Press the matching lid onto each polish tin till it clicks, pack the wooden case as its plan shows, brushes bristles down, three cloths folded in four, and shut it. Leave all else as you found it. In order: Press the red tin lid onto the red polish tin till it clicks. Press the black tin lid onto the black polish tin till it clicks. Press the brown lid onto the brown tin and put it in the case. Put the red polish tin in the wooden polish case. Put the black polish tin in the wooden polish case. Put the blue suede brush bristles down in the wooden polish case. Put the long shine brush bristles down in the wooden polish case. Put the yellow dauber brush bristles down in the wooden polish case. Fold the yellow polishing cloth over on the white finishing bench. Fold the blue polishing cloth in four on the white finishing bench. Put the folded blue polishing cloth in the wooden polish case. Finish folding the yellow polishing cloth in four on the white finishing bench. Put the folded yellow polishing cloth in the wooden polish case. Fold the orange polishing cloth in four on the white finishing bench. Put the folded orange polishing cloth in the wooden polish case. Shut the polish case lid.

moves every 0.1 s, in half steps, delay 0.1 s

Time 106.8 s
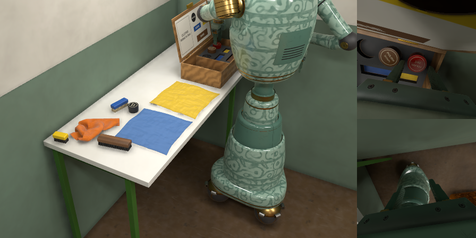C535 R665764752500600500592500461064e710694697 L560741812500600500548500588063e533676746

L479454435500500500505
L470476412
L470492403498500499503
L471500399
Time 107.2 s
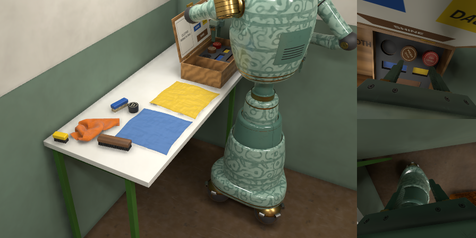C535 R665764752500600500592500461064e710694697 L554737794500600501548499588069e514677737

L471502399497500500503
L468502402
L464502401
L457502403
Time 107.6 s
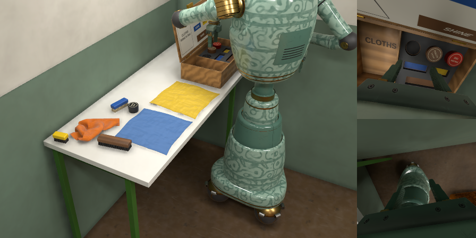C535 R665764752500600500592500461064e710694697 L548737777500600501548499588072e499677723

L453502407
L449504409
L447504408
L447504408
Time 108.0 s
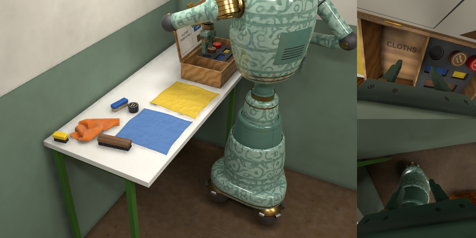C535 R665764752500600500592500461064e710694697 L536737755500600501547499588072e487675705

L447504408
L449502409
L448502410
L448502410
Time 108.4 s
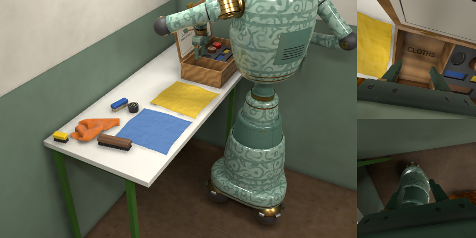C535 R665764752500600500592500461064e710694697 L527737739501600500547500588072e480671684

L448502410
L448502410499500502500
L445504411
L440506417
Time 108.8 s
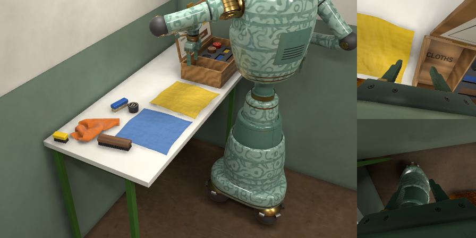C535 R665764752500600500592500461064e710694697 L516738720500600500547500588072e479661662

L434508423500496500500
L428512428
L424514429500494500500
L421514432499494502500
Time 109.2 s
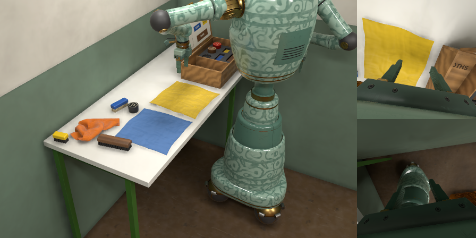C535 R665764752500600500592500461064e710694697 L500741703500600500544499590072e482647646

L422514434499494502500
L422514434500494500500
L424514432500494500500
L422512434
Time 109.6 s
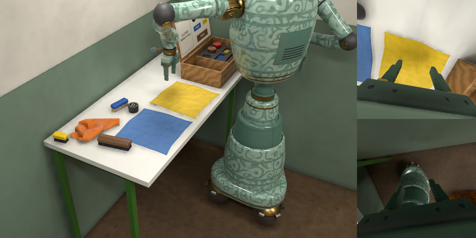C535 R665764752500600500592500461064e710694697 L484744689500600500540500591072e486638639

L422514434499496502500e513484482
L422514434499494502500e511490483
L424514435500494500500
L425512434500494500500
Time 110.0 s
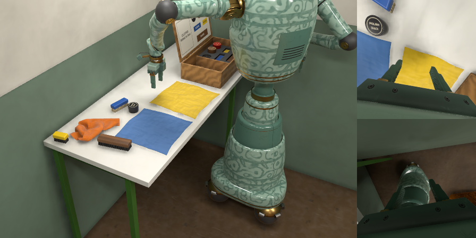C535 R665764752500600500592500461064e710695697 L469747677500600500537500593072e488635636

L422512434
L422514434499496502500
L424514435500494500500
L433512440
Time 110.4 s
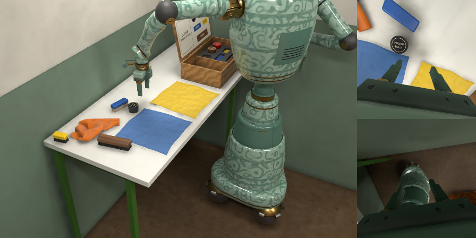C535 R665764752500600500592500461064e710695697 L453750663501600500533500594072e488637636

L441510449499496502500
L457508464
L475504476
L491500489
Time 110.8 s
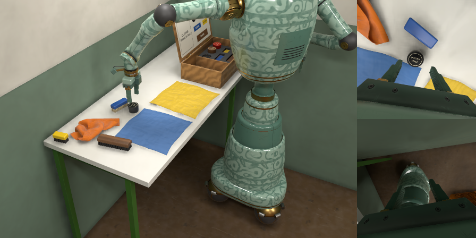C535 R665764752500600500592500461064e710695697 L444752655500600500532500595072e486640638

L495500496
hold
L500500500
hold
L503502500
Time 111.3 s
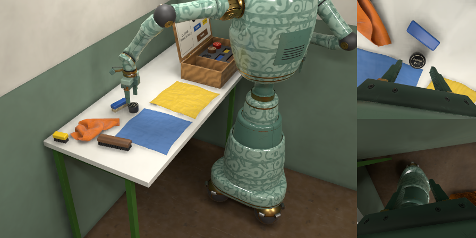C535 R665764752500600500592500461064e710695697 L443752655500600500532500595072e486641638

L503508500500498500497
L502518501
L502524501
L503530503
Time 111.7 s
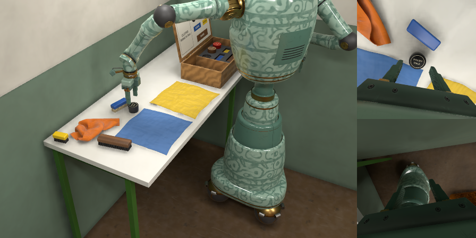C535 R665764752500600500592500461064e710695697 L444755655500600500531500595069e485643639

L504534501500500500497
L503534503
L502528501
L502518501
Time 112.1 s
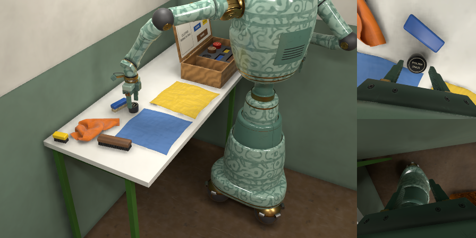C535 R665764752500600500592500461064e710695697 L444762655500600500531500595066e484647643

L502510501
L502504501
hold
hold
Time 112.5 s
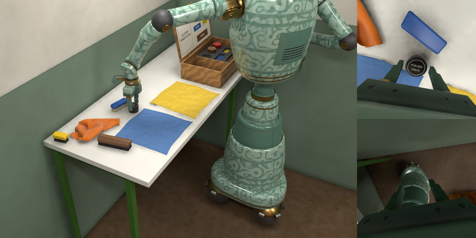C535 R665764752500600500592500461064e710695697 L445763655500600500531500595066e484648643

hold
L500500500502500501460
L500500500502500501460
L501500498500500500460
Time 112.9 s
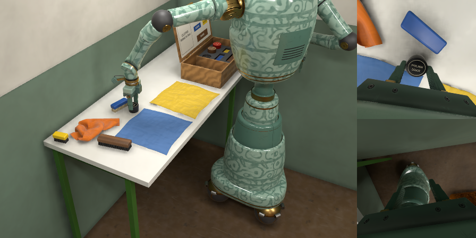C535 R665764752500600500592500461064e710695697 L445763656500600500531500595053e484648643

L501500498498500499490
L500500500500500500490
L500500500500500500490
hold
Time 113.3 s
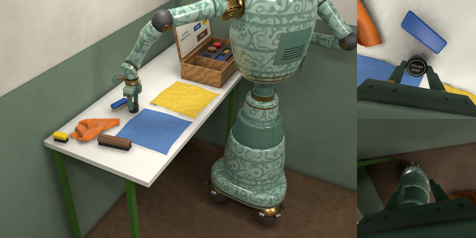C535 R665764752500600500592500461064e710695697 L445763655500600500531500595053e484648643

hold
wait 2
L502488501
L503474503
L508452506
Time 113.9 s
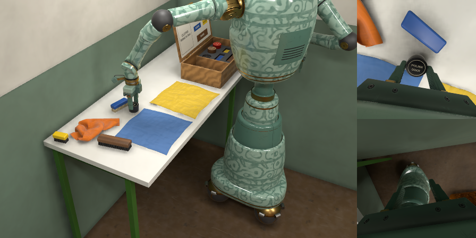C535 R664764752500600500592500461064e710695697 L445761656500600500531500595053e484646642

L518436513
L538434530501502498500e524450463
L558444547501504498500e524458465
L570460560500506500500
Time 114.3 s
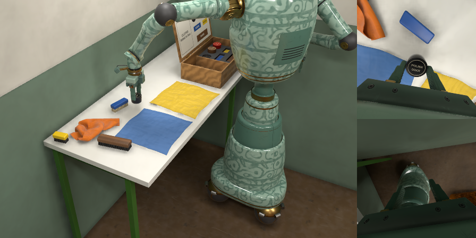C535 R665764752500600500592500461064e710694697 L452749661500600500532500595053e489637635

L577472563500506500500
L582478567501506498500
L580478566501506498500
L580480566500506497500
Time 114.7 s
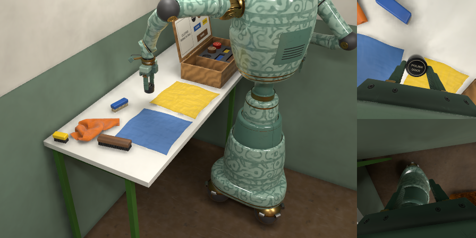C535 R665764752500600500592500461064e710694697 L468743675500600500537500593053e490632634

L579480568500506497500
L579480568500506500500
L580478566500506500500
L580478566501506498500
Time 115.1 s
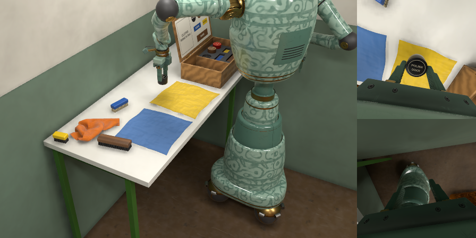C535 R665764752500600500592500461064e710694697 L485739689499600500541500591053e488634636

L580480566501504498500
L580480566500504500500
L579478568500506500500
L578480569501506498500
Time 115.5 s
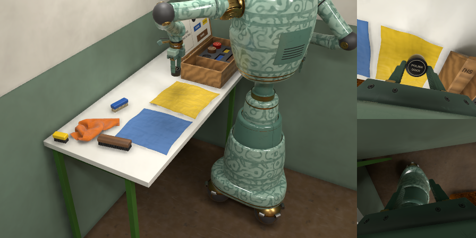C535 R665764752500600500592500461064e710694697 L503734704499600500545500589053e484642643

L575482572501506498500
L567488578
L562494584e482578598
L558500589
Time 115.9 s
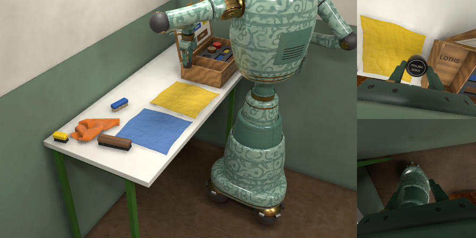C535 R665764752500600500592500461064e710694697 L517732721500600500547500588053e479658659

L554500591
L554500591
L553500592501500498500
L550502593
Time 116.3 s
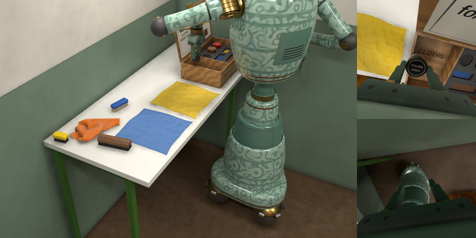C535 R665764752500600500592500461064e710695697 L528732740500600500547500588053e480670682

L546504594
L540508595
L536510596
L533510597
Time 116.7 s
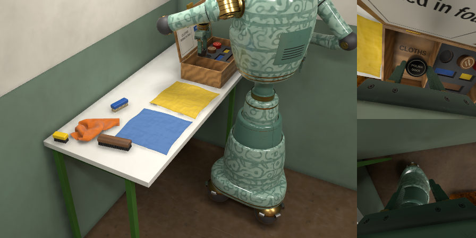C535 R665764752500600500592500461064e710695697 L535734758500600500547500588053e487676704

L533512597
L528510590
L524508576
L517506554
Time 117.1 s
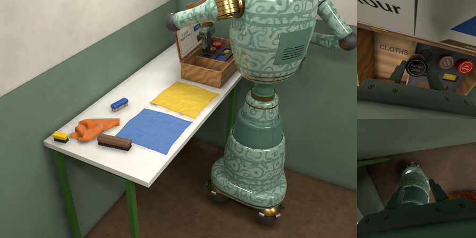C535 R665764752500600500592500461064e710695697 L541736776500600500547500588053e496678719

L508504533
L503502515
hold
hold
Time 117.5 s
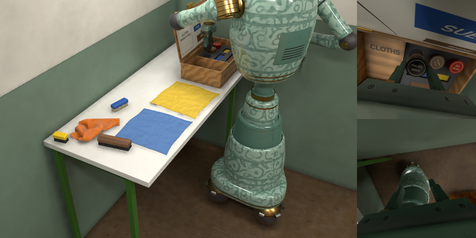C535 R665764752500600500592500461064e710695697 L542737781500600501547499588053e499678723

hold
L498498499
hold
L498498499
L498498499
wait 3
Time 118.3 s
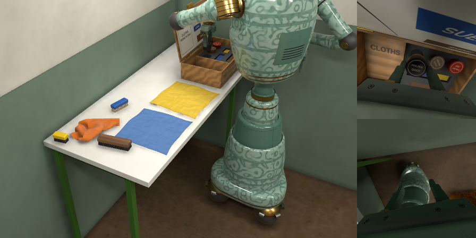C535 R665764752500600500592500461064e710695697 L542737781500600501547499588053e499678722

L500502500
L500504500
L500510500
L500516500
L501522498
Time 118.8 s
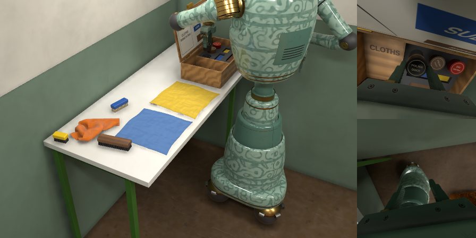C535 R665764752500600500592500461064e710695697 L542739781500600500547500588053e499679722

L501524498498498499500
L501524498
L502524501500500500500
L502522501
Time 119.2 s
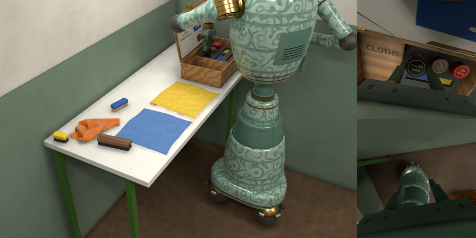C535 R665764752500600500592500461064e710695697 L542744781501600500547500589053e501682722

L500518500
L500512500
L500508500
hold
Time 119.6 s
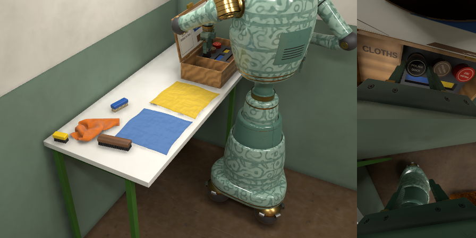C535 R665764752500600500592500461064e710695697 L542747781500600500547500588053e502684721

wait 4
L501498498
hold
hold
L500500500
hold
hold
hold
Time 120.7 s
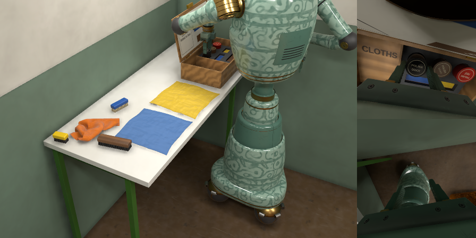C535 R665764752500600500592500461064e710695697 L542747781500600500547500588053e502684721

L500502500
L500504500
L501506498
L501506498
L500506500
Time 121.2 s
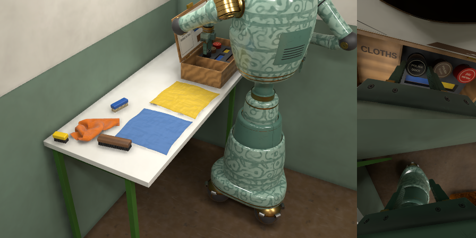C535 R665764752500600500592500461064e710695697 L543749781500600500547500588053e502684721

L500506500
L500506500
L500506500
L500506500
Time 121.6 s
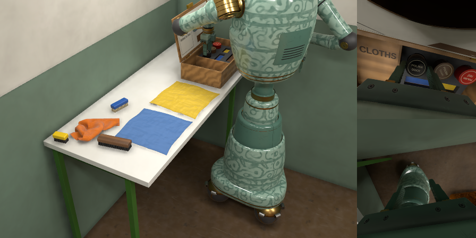C535 R665764752500600500592500461064e710695697 L542750781500600500547500588053e503685721

L500504500
L500504500
L500506500
L501506498
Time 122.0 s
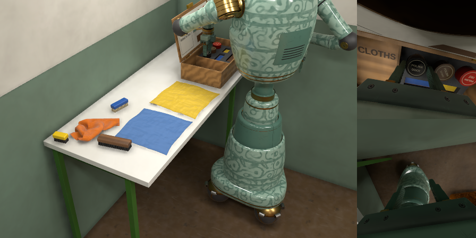C535 R665764752500600500592500461064e710695697 L542752781500600500547500588053e503686721

L501506498
L500498500
hold
hold
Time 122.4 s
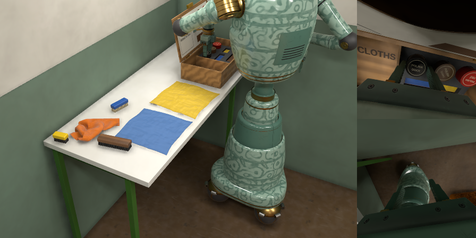C535 R665764752500600500592500461064e710695697 L543752781500600500547500588053e503686721

hold
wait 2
L498500499499500502510
L500500497499500502506
L501500498500500500500
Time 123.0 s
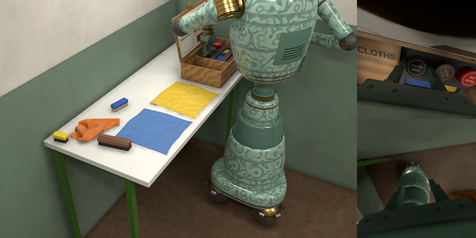C535 R665764752500600500592500461064e710695697 L542752781500600499547501588063e503686721

hold
hold
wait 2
L500488500
L500476500
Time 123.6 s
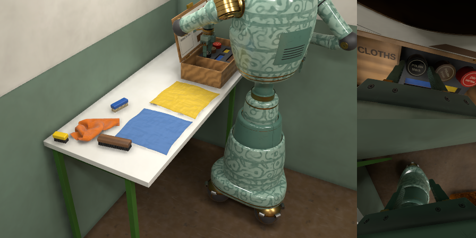C535 R665764752500600500592500461064e710695697 L543751781500600500547500588059e503685721

L498454499
L498438493
L492438467500506500500
L485452437500512500497
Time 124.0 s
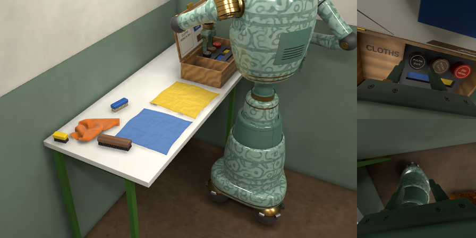C535 R665764752500600500592500461064e710695697 L541739777500600500549500587059e498680720

L478474415500514500500
L474490404499514502500
L474500401497516500500
L472502403497516500500
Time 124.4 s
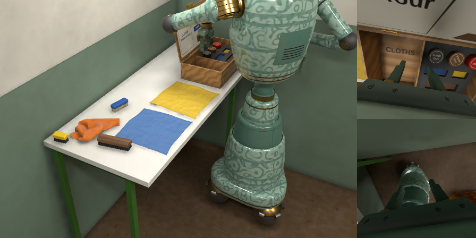C535 R665764752500600500592500461064e710695697 L537736760500600501557500582056e488677706

L467504403498520499500
L459504407500524500500
L452504409499530502500
L449504412497532500500
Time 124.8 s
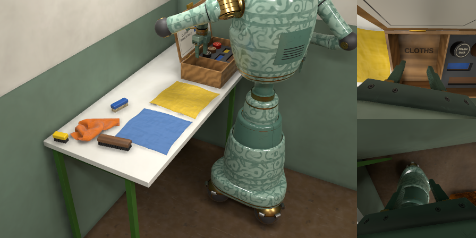C535 R665764752500600500592500461064e710695697 L529737741500600501570500571056e481673686

L448504413497532500500
L446502415499530502500
L445502416500530500500
L441504418500532500500
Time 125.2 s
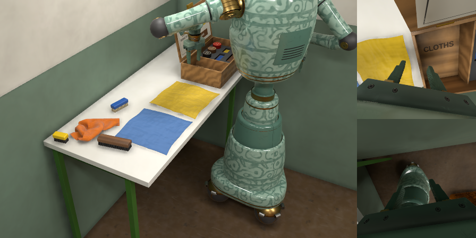C535 R665764752500600500592500461064e710695697 L518738723500600500584500554056e479664665

L432508426499532502500
L427510435499534502500
L420510442499534502500
L415512446500534500500
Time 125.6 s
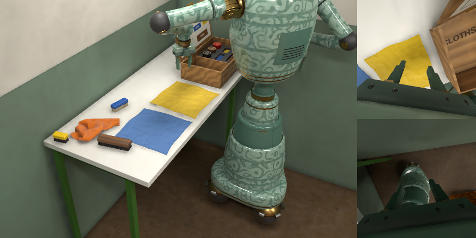C535 R665764752500600500592500461064e710695697 L503740709500600500595500533056e481650649

L415512446500532500500
L416512447499532502500
L416512447499534502500
L415512449500534500500
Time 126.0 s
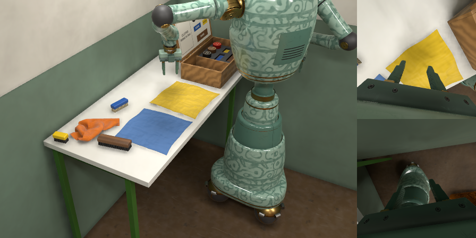C535 R665764752500600500592500461064e710695697 L483743696500600500600500507056e484641642

L414512447500534500500
L416512447499534502500
L416512447499534502500
L415512449499534502500
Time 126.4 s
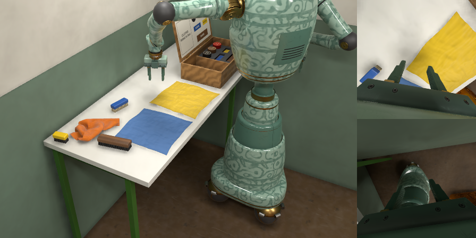C535 R665764752500600500592500461064e710695697 L468745687500600500599500486056e486638639

L415512449500534500500
L418512448500534500500
L418512448499534502500
L418512448499534502500
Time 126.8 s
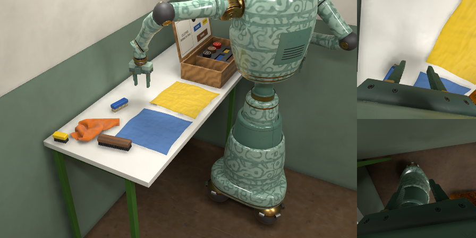C535 R665764752500600500592500461064e710695697 L450748676501600500593500463056e485640640

L416512447499534502500
L418512448499532502500
L424510453500530503500
L437508460500526500500
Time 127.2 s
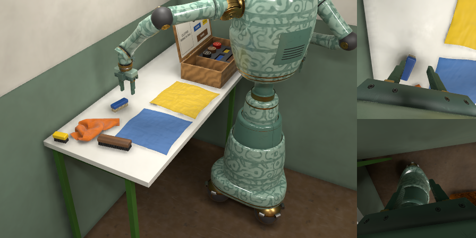C535 R665764752500600500592500461064e710695697 L431751664500600501581500441056e483647645

L455506469500520500500
L472504481499512502500
L487502491499506502500
hold
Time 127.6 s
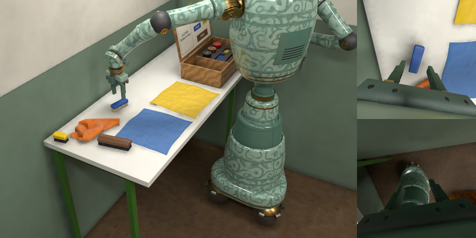C535 R665764752500600500592500461064e710695697 L426752661500600500576500435056e482652648

hold
hold
L500504500500500500497
L500508500500500500496
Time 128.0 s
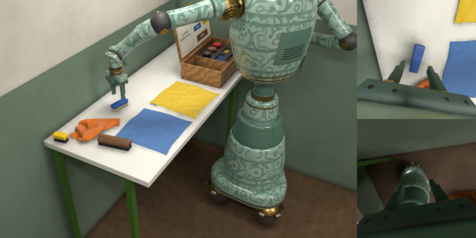C535 R665764752500600500592500461064e710695697 L426752661500600500576500435053e482652648

L501516498
L501522498499500502497
L500530500
L500532500
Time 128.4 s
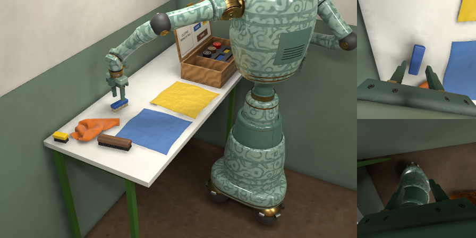C535 R665764752500600500592500461064e710695697 L426757661500600500576500435049e481656650

L500532500
L500528500500500500497
L500518500
L498510499
